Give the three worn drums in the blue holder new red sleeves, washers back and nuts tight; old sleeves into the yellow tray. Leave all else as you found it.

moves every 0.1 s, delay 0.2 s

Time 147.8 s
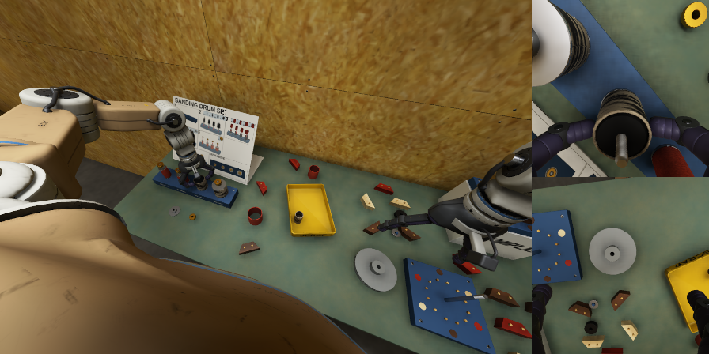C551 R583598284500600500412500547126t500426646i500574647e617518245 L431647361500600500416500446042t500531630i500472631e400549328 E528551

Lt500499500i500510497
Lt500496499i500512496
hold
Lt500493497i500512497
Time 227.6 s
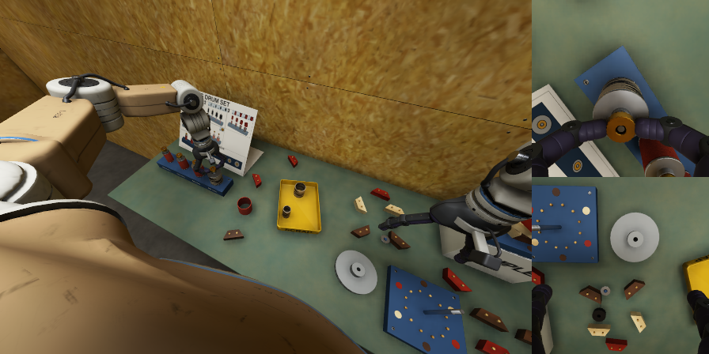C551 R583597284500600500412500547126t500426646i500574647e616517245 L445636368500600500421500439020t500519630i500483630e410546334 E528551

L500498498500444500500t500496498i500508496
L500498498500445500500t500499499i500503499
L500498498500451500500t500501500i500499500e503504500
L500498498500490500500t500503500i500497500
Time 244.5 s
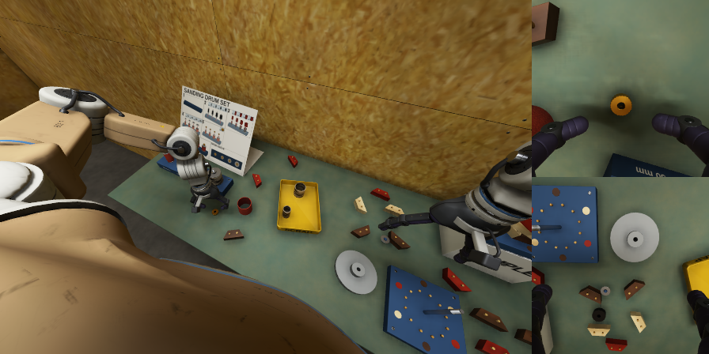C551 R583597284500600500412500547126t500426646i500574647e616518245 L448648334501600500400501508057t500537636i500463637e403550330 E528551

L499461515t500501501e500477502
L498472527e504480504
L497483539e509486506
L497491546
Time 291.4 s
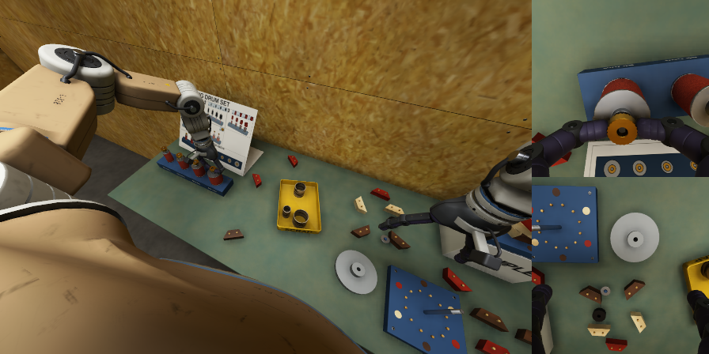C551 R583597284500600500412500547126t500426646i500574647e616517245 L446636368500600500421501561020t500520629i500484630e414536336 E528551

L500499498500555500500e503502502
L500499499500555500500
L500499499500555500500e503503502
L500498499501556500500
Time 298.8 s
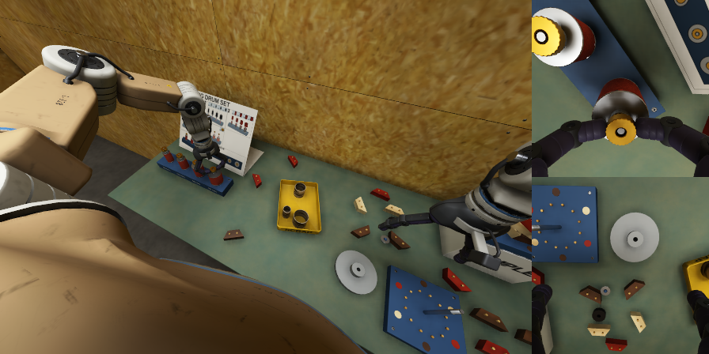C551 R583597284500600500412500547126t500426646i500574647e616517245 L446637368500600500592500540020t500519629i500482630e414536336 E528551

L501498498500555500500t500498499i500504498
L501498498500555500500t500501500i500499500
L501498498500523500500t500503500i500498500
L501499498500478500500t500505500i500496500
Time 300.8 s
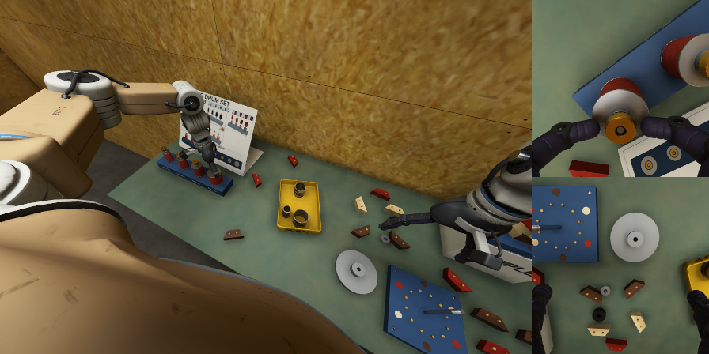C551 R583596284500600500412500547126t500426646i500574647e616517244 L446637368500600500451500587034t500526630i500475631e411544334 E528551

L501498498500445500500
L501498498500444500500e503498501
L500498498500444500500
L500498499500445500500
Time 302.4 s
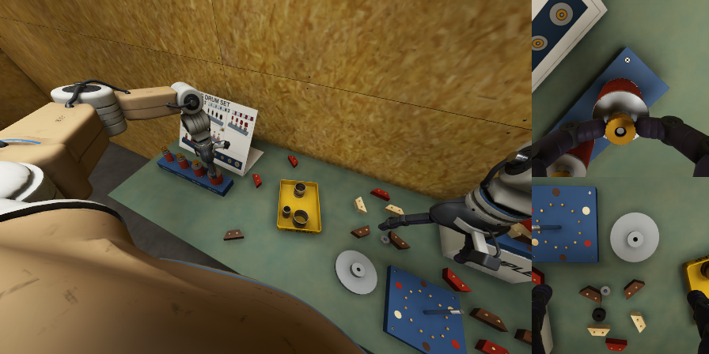C551 R583597284500600500412500547126t500426646i500574647e616517245 L446637368500600500531500405023t500520631i500481631e410549333 E528551

L501498498500539500500
L501498498500552500500t500493497i500511495e505494503
L500498498500556500500
L500498498500556500500t500494498
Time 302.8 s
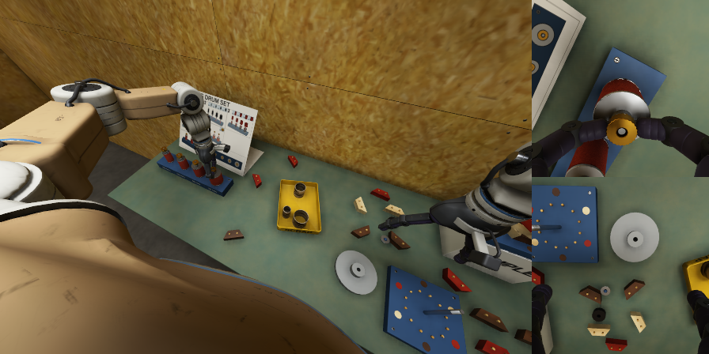C551 R583597284500600500412500547126t500426646i500574647e616517244 L446637368500600500495500400021t500520629i500483630e411548333 E528551

L500498498500555500500
L500498498500556500500e505493503
L500498498501555500500
L500498498501556500500
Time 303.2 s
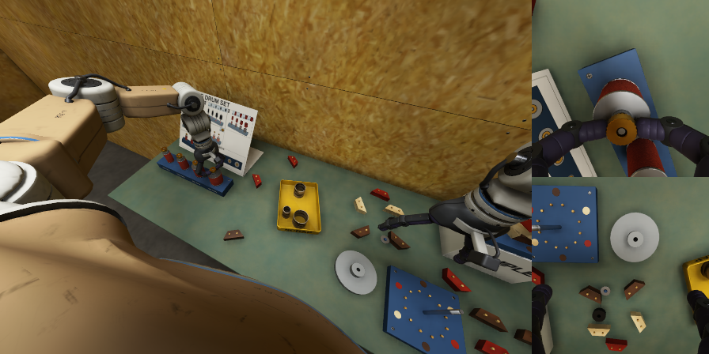C551 R583597284500600500412500547126t500426646i500574647e616517244 L446638368500600500423500437020t500520630i500483630e411546334 E528551

L500498498500556500500
L500498498500556500500
L500498498500556500500e506491503
L500498499500557500500
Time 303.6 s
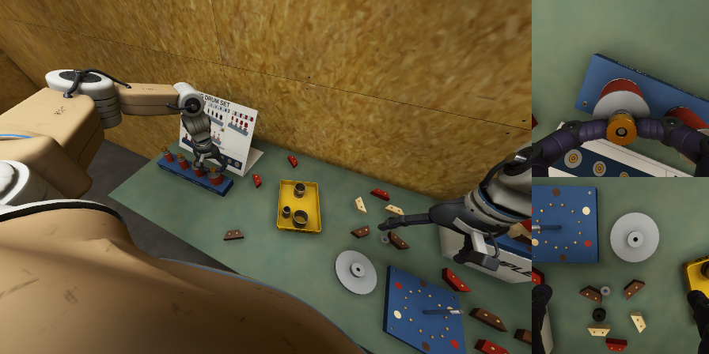C551 R583597284500600500412500547126t500426646i500574647e616517245 L446638368500600500401500513020t500520630i500483630e411544334 E528551

L500498499500555500500
L500498499501556500500
L500498498501556500500
L500498499500557500500
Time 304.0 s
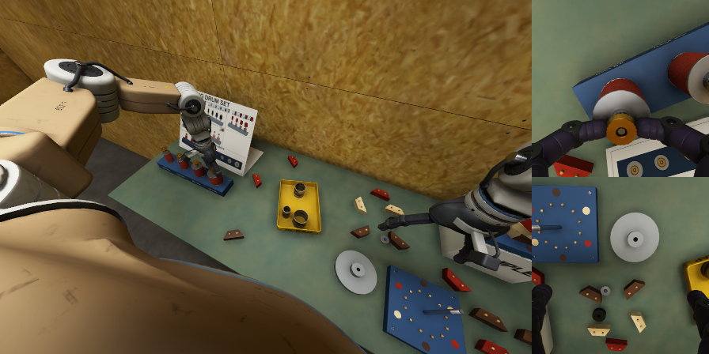C551 R583597284500600500412500547126t500426646i500574647e616517245 L446638368500600499443501582020t500520630i500483630e413540335 E528551

L500498499500556500500
L501498499501556500500
L501498499500556500500
L501498499500555500500
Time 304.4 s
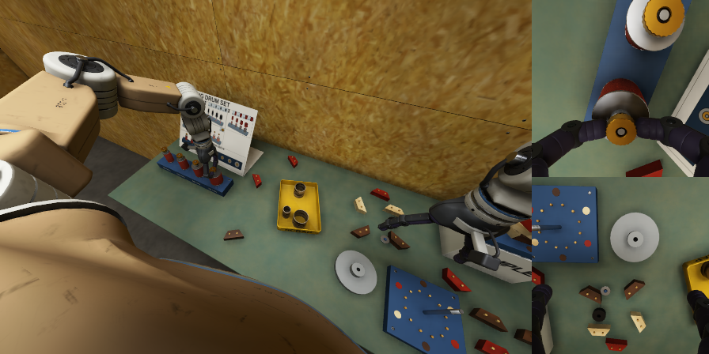C551 R583597284500600500412500547126t500426646i500574647e616517245 L445638368500600499512501599020t500520630i500483630e413538336 E528551

Re499501501 L500498499500556500500e503501501
L501498498500557500500
L501498498500556500500e503502501
L501498499500556500500
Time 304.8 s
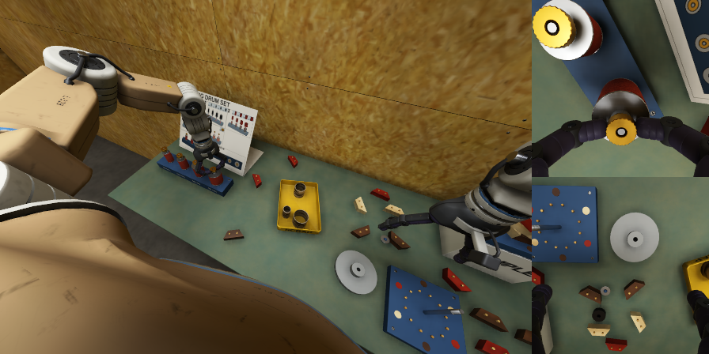C551 R583597284500600500412500547126t500426646i500574647e616517245 L445638368500600499587500550020t500520630i500483630e415536336 E528551

L501498499500556499500i500510496e502502501
L501498498500556499500t500498499i500504499
L500499498501555500500t500501500i500499500
L501498498501523500500t500503500i500498500
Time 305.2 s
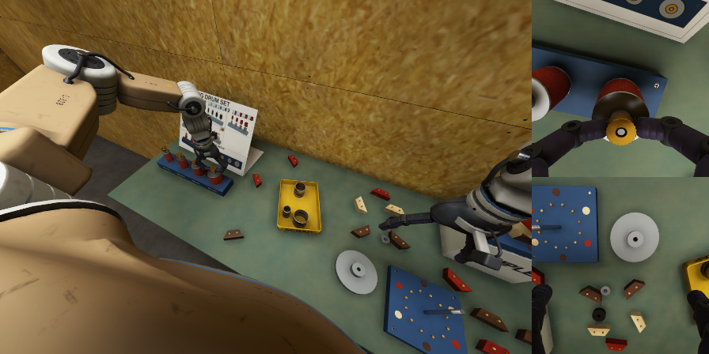C551 R583596284500600500412500547126t500426646i500574647e616517244 L446637368500600499595500469020t500520630i500483631e415536336 E528551

L501498498500480500500t500505500i500496500
L500498498500454500500t500506500i500494499
L499499498500447500500t500503500i500494499
L500499498500446500500i500496499
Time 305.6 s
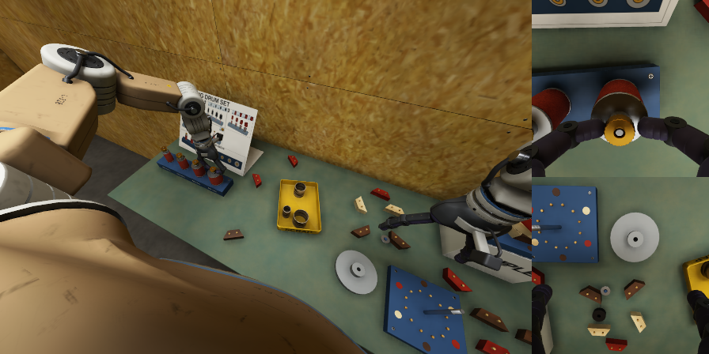C551 R583597284500600500412500547126t500426646i500574647e616517244 L446637368500600500591500459028t500524630i500479631e414536336 E528551

L500498498500446500500i500499500
L500498499500446500500
L500498499500446500500
L500499498500446500500
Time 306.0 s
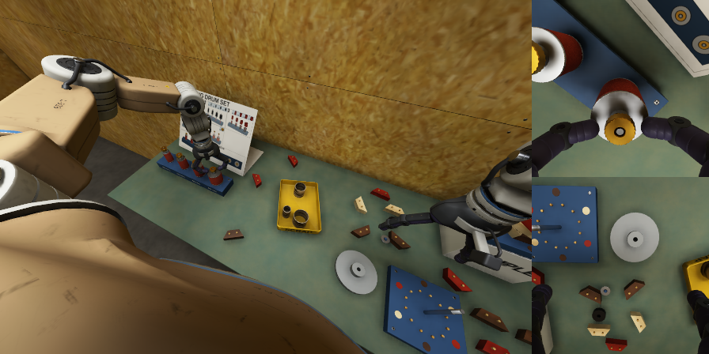C551 R583597284500600500412500547126t500426646i500574647e616517244 L446637368500600500596500528035t500526630i500474630e413539335 E528551

L500498498500446500500e503505502
L501498498500446500500
L501498498500447500500
L500499498500446500500
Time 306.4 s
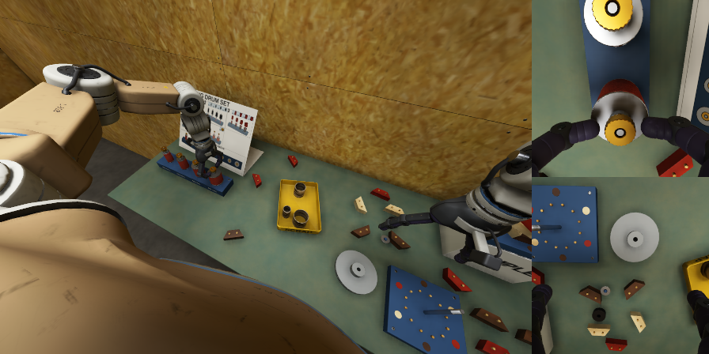C551 R583597284500600500412500547126t500426646i500574647e616517244 L445637368500600500546500589034t500526630i500475630e412542335 E528551

L500499498499447500500
L500498499500446500500
L501498498500446500500
L501498498500447500500e503502501
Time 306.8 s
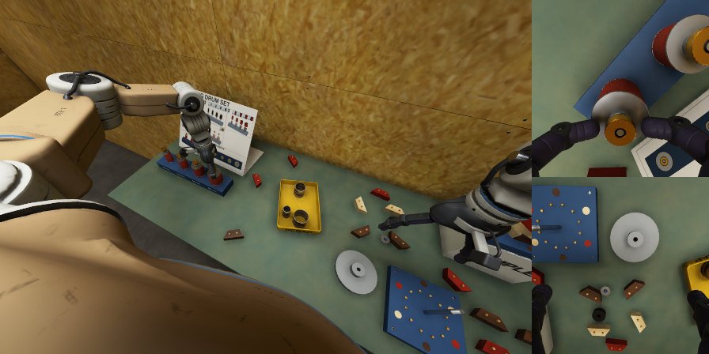C551 R583597284500600500412500547126t500426646i500574647e616517245 L446638368500600500460500592034t500526630i500475630e411545334 E528551

L500498498500447500500
L500498498500447500500
L500499498500447500500
L500498499500447500500e504502501
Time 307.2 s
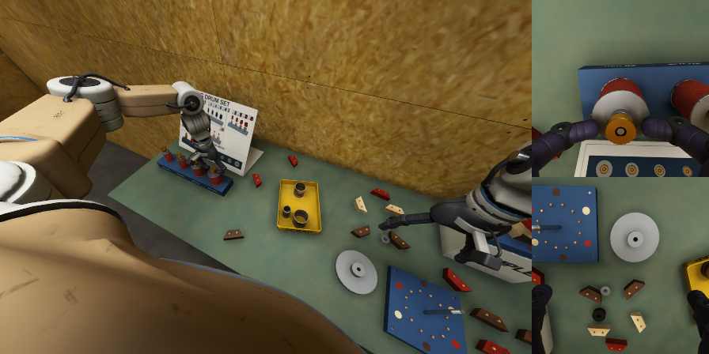C551 R583597284500600500412500547126t500426646i500574647e616517244 L446637368500600500406500535034t500526630i500475630e411546334 E528551

L500498499500446500500
L501498499500447500500e504497502
L501499497500448500500t500497500i500502500
L501497498500446500500t500495500i500505500
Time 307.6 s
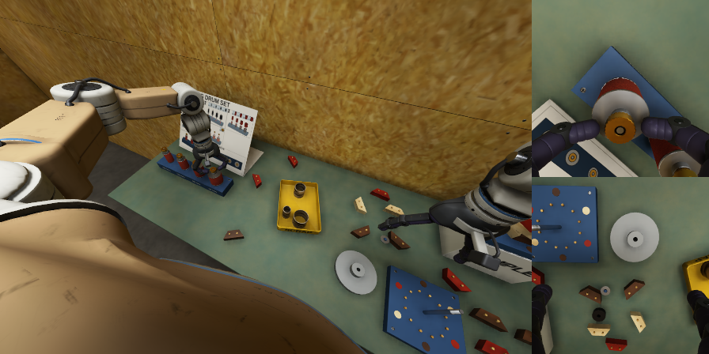C551 R583597284500600500412500547126t500426646i500574647e616517245 L445638368500600500409500458034t500526630i500475630e411548333 E528551

L500498498500446500500e503499501
L500499498500462500500t500497500i500505500
L501498499500484500500t500498500i500505500
L500498499500496500500t500498500i500505500
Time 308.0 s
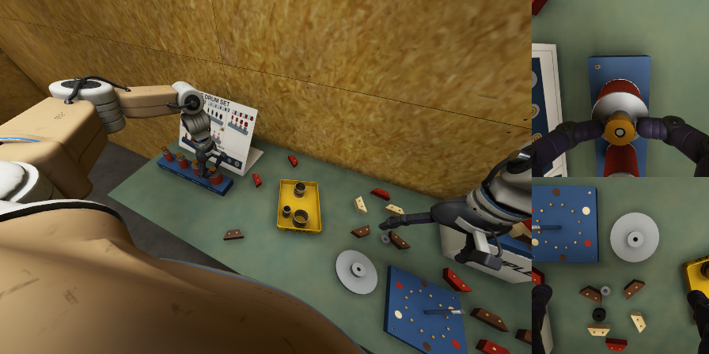C551 R583596284500600500412500547126t500426646i500574647e616517244 L446637368500600500463500407026t500521630i500479630e411547334 E528551

L500498498t500502500i500501500
Lt500499499i500504498
L500498498500501500500t500496497i500508495
L500498498500516500500t500493496i500513493
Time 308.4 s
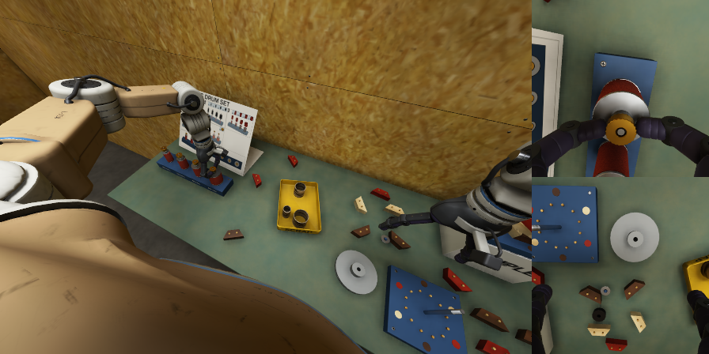C551 R583596284500600500412500547126t500426646i500574647e616517244 L446637368500600500471500404024t500521630i500481631e411547334 E528551

L500498498500537500500t500492496i500513493
L501498498501550500500t500491496i500514493
L500498498501553500500
L500498498500553500500i500514493e505491503
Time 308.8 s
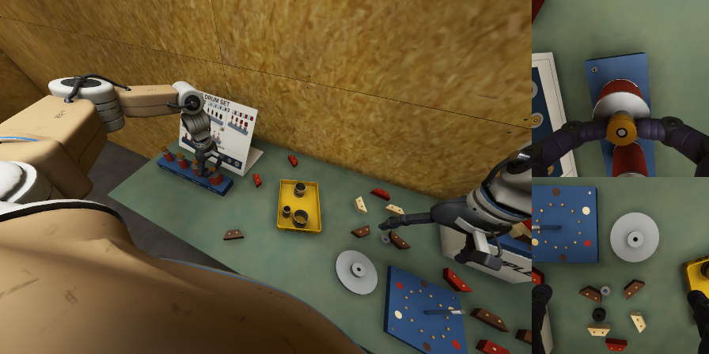C551 R583596284500600500412500547126t500426646i500574647e616517244 L446637368500600500447500415020t500520629i500483629e411546334 E528551

L500497498500554500500
L500497498500554500500
L500498499500553500500
L500498499500553500500
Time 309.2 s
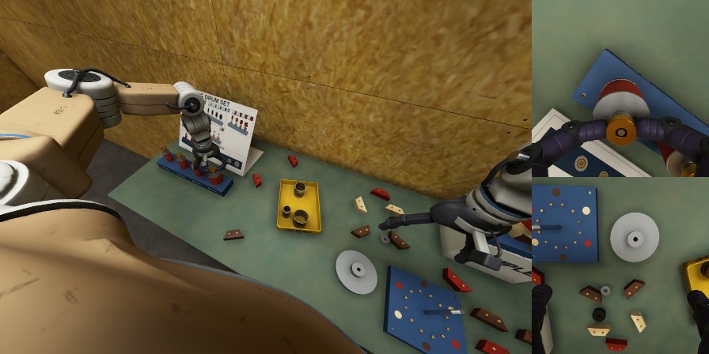C551 R583597284500600500412500547126t500426646i500574647e616517244 L446638368500600500401500489020t500519629i500483630e411543334 E528551

L500498499500553500500
L500498498500554500500
L500498498501554500500
L501498499501554500500e506491502
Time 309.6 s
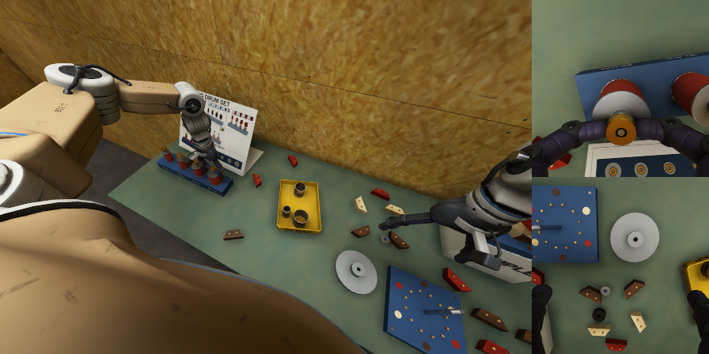C551 R583597284500600500412500547126t500426646i500574647e616517245 L446638368500600499422500562020t500519629i500483630e412542335 E528551

L500498499500554500500
L501498499500554500500
L501498499500554500500
L501497498500553500500
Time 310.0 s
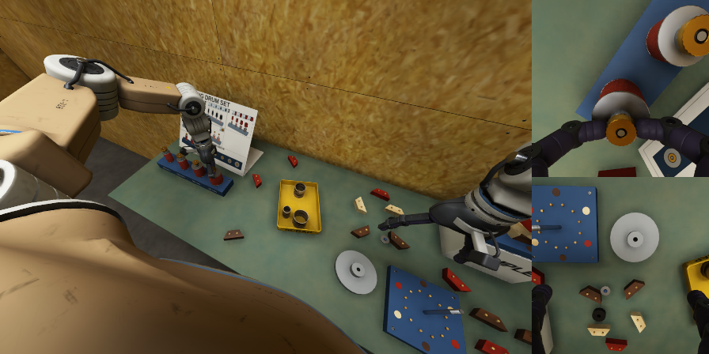C551 R583597284500600500412500547126t500426646i500574647e616517245 L445638368500600500491500600019t500519629i500483630e413539335 E528551

L500498499500554500500
L500498499500554500500
L501498498501554500500e502501501
L501498498501555500500
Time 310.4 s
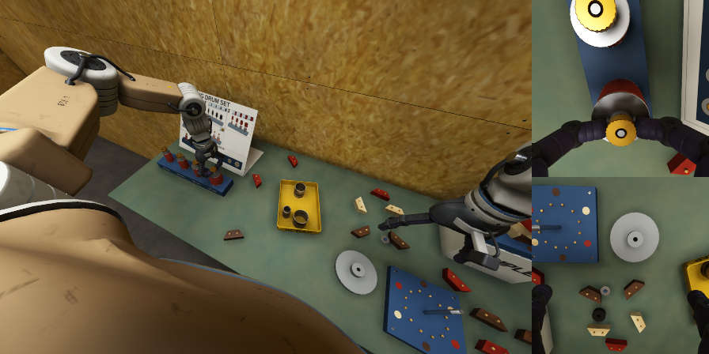C551 R583597284500600500412500547126t500426646i500574647e616517245 L445638368500600499564501577019t500519629i500483630e415537336 E528551

L500498498500553500500e502502501
L501498499500553500500
L501498499500553500500e503503501
L501497498500555500500
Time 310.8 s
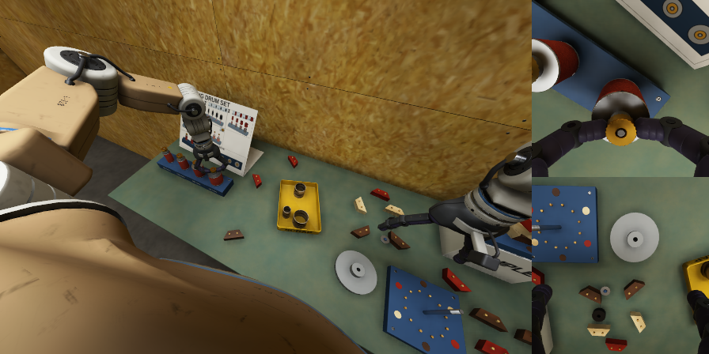C551 R583597284500600500412500547126t500426646i500574647e616517245 L446638368500600500599500516020t500519629i500483630e415536336 E528551

L501498498500554500500
L500498497500539500500
L501498498500517500500
hold
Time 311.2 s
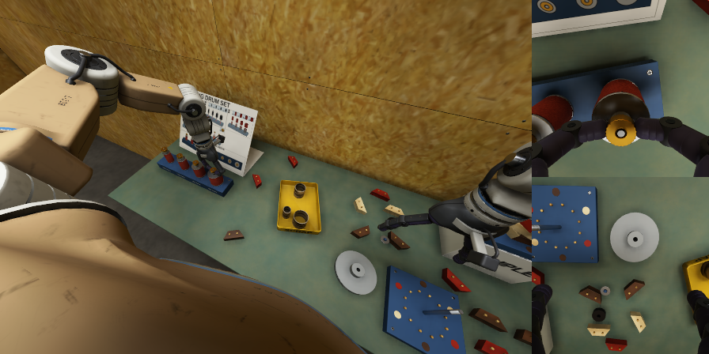C551 R583598284500600500412500547126t500426646i500574647e617517244 L446639368500600500577500436019t500519629i500483630e415536336 E528551

hold
Lt500494498i500510496
Lt500499499i500503499
Lt500502500i500499500
Lt500504500i500497500
Lt500506500i500494500
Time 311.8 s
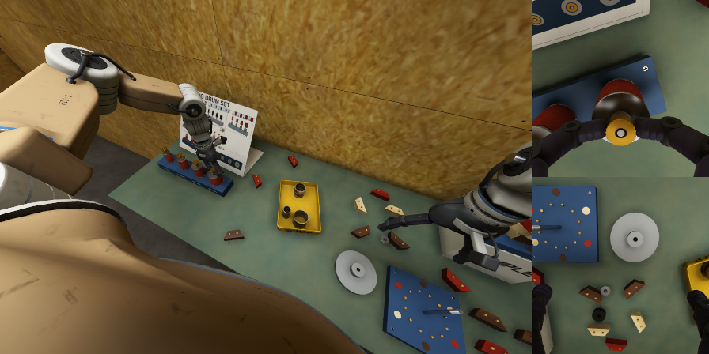C551 R583597284500600500412500547126t500426646i500574647e617517245 L446639368500600500572500431020t500519629i500482630e415536336 E528551

Lt500513502i500485501
Lt500510502
L499498498i500492501
hold
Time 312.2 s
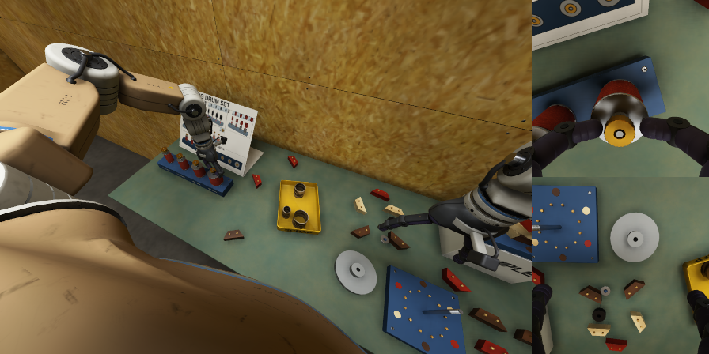C551 R583598284500600500412500547126t500426646i500574647e616517245 L446639368500600500572500430036t500527630i500475631e415536336 E528551

hold
L501495498
L501483498
L500472498500498500500
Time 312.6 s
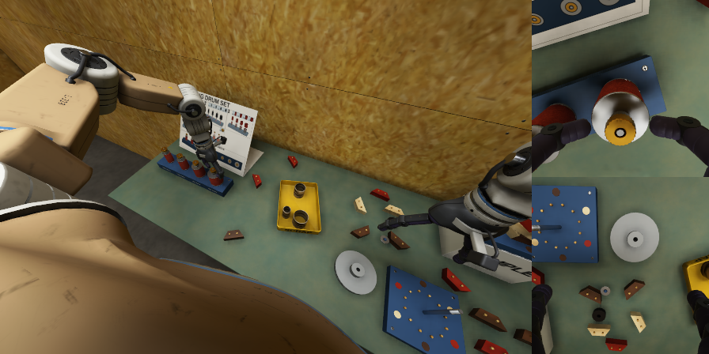C551 R583597284500600500412500547126t500426646i500574647e616517245 L446639368500600500572500430050t500533631i500467632e415536336 E528551

L500466497500492500500
L501465493500487500500
L504470485500483500500
L505475477499481500500
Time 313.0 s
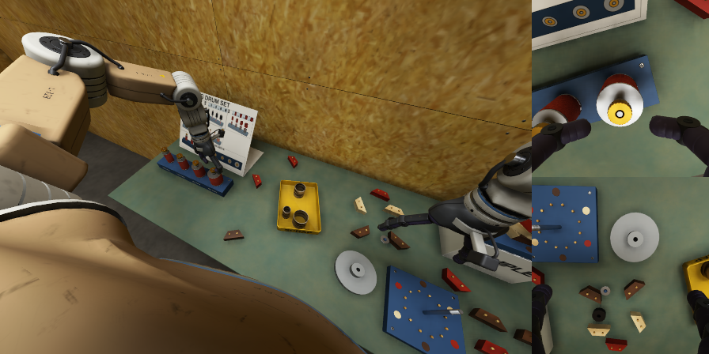C551 R583597284500600500412500547126t500426646i500574647e616517245 L446629368500600500575500434050t500533631i500467632e412531335 E528551

L506479471499481501500
L507484468499481501500
L508487468499481500500
L507487469499482500500
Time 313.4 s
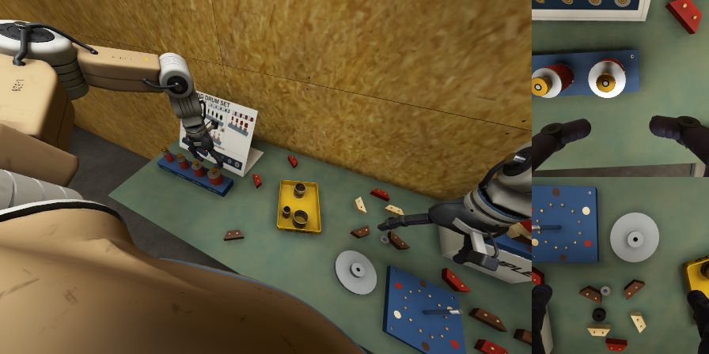C551 R583597284500600500412500547126t500426646i500574647e616517245 L447618360500600500590500456050t500533631i500467632e407526332 E528551

L506489475500486500500
L504493482499491500500
L502496490499495500500
hold
